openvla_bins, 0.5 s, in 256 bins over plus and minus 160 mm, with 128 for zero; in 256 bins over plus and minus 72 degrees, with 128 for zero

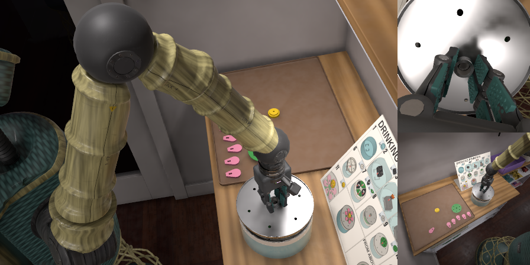R 203 180 1149, 16 65 74, -91 40 -15, 27. Base. Camera 1142, -16 -66 -74

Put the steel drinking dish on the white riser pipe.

129 132 131 128 128 128 0 128 128 128
